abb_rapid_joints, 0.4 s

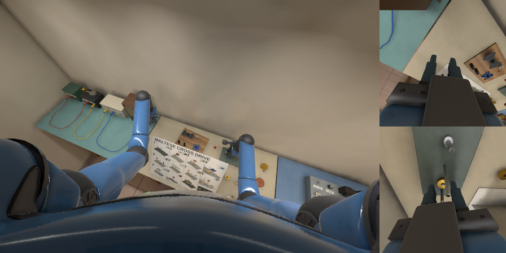R joints 8 2 82 10 -85 82, 440 -230 44, 1 17 -99, -100 2 0, 34. L joints 9 24 75 0 -102 4, 567 294 171, -4 0 -100, 22 -98 -1, 29. Torso joints 831. Base. Camera 98 6 941, 51 5 -86, 9 -100 0
T_ROB_R: MoveAbsJ [8.3,2.1,81.9,9.9,-85.1,81.8], vmax, fine, tool0;
T_ROB_R: g_MoveTo 34.4;
T_ROB_L: MoveAbsJ [9.1,24.3,75.0,-0.2,-101.6,3.5], vmax, fine, tool0;
T_ROB_L: g_MoveTo 29.0;
Set_torso [831.0];
Set_base [0.0,0.0,0.0];

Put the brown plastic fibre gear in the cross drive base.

T_ROB_R: MoveAbsJ [11.5,-2.2,97.8,8.3,-95.8,66.9], vmax, fine, tool0;
T_ROB_R: g_MoveTo 66.4;
